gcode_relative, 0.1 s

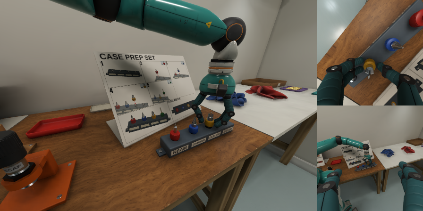R 277 -248 430, 57 74 -35, 78 -62 -3, 126, tips 0 -75 146, 12 74 147, -12 74 147. L 516 130 60, 0 0 -100, -32 95 0, 29, tips 0 24 145, 12 -22 146, -12 -23 147. Head 41 22. Camera 179 60 236, 70 60 -38, 65 -76 0

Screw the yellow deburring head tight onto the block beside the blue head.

T2 G91 G1 X-0.4 Y0.2 Z-0.1 A0.1 B-0.1 C0.2 S29.1
